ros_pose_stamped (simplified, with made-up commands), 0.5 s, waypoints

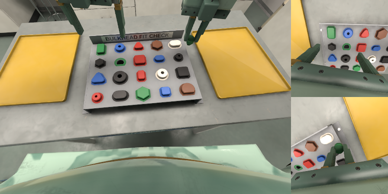R 509 -163 103, 0 1 -100, -18 -98 -1, 23. L 490 109 146, 0 0 -100, -15 -99 0, 110. Base. Head -2 66. Camera 190 -2 358, 41 -2 -91, -4 -100 0
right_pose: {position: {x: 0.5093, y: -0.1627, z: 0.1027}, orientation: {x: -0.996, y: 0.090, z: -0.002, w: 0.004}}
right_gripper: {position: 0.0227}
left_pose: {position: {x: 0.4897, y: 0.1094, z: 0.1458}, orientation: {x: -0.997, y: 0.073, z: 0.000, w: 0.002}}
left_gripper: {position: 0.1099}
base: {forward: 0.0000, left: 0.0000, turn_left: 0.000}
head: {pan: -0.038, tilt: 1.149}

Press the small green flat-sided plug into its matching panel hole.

right_pose: {position: {x: 0.5001, y: -0.1123, z: 0.1023}, orientation: {x: -0.995, y: -0.095, z: -0.004, w: 0.006}}
right_gripper: {position: 0.0000}
left_pose: {position: {x: 0.4772, y: 0.1657, z: 0.1459}, orientation: {x: -0.997, y: 0.073, z: 0.002, w: 0.003}}
left_gripper: {position: 0.1100}
